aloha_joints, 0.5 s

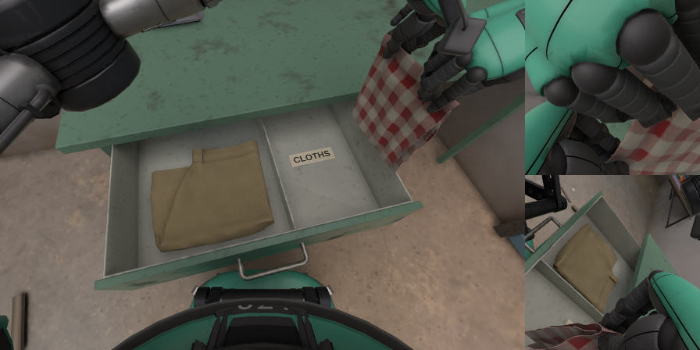R joints 41 86 -16 122 124 -77 -74, 394 -248 977, 24 6 -97, -23 97 0, 0, tips 15 40 125, 23 52 126, 4 53 126, -13 47 122, -28 49 109. L joints 96 -3 -76 82 59 -68 0, 510 -222 972, 39 9 -92, -22 97 0, 0, tips 16 -37 125, 22 -51 126, 3 -49 126, -13 -47 122, -27 -49 110. Torso joints 190. Base. Head 0 52. Camera 153 0 1216, 45 0 -89, 0 -100 0
[1.681, -0.046, -1.328, 1.423, 1.029, -1.180, -0.003, 0.00, 0.016, -0.037, 0.125, 0.022, -0.051, 0.126, 0.003, -0.049, 0.126, -0.013, -0.047, 0.122, -0.027, -0.049, 0.110, 0.709, 1.505, -0.285, 2.132, 2.172, -1.352, -1.289, 0.00, 0.015, 0.040, 0.125, 0.023, 0.052, 0.126, 0.004, 0.053, 0.126, -0.013, 0.047, 0.122, -0.028, 0.049, 0.109, 0.190, 0.000, 0.000, 0.000, -0.001, 0.906]

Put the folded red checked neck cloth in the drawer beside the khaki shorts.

[1.642, -0.064, -1.487, 1.389, 0.979, -1.030, 0.072, 0.00, 0.020, -0.072, 0.107, 0.019, -0.030, 0.116, 0.005, -0.039, 0.120, -0.013, -0.047, 0.122, -0.027, -0.049, 0.110, 0.568, 1.651, -0.417, 2.139, 2.215, -1.127, -1.512, 0.00, 0.020, 0.074, 0.107, 0.019, 0.032, 0.117, 0.005, 0.041, 0.120, -0.013, 0.047, 0.121, -0.028, 0.050, 0.109, 0.190, 0.000, 0.000, 0.000, -0.001, 0.904]
